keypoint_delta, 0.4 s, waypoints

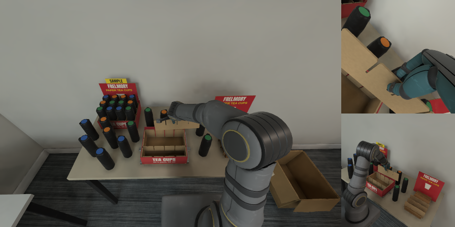R 18 557 489, 4 100 3, -3 -3 100, 0, tips 13 33 104, 18 43 105, 4 44 105. Base. Camera 1541, 0 71 70, 100 0 0

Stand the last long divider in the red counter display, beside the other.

R424551493501500498501499507t502516494i499489495m500495498 B500500500
